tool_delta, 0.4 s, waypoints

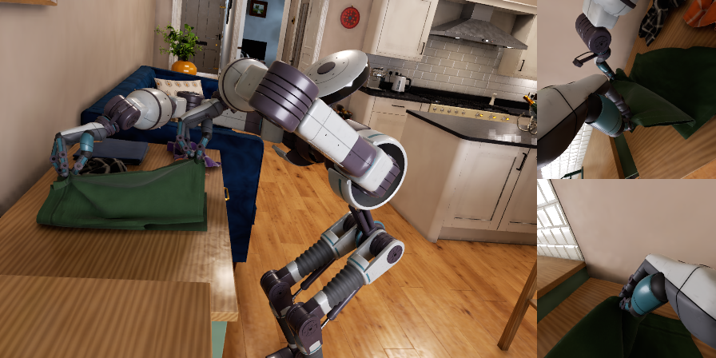R -492 455 1038, 10 76 -64, -95 -12 -29, 0, tips 21 45 153, 31 63 155, 6 61 153. L -168 381 1138, 10 81 -57, 100 -9 4, 0, tips 22 -46 154, 30 -66 155, 3 -62 155. Base. Camera 1436, 5 35 93, 99 -15 0

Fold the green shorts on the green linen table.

R527505523500499500500t505538483i497473487m501492495 L455506532500500500500t504461481i499527487m504513493 B500500500
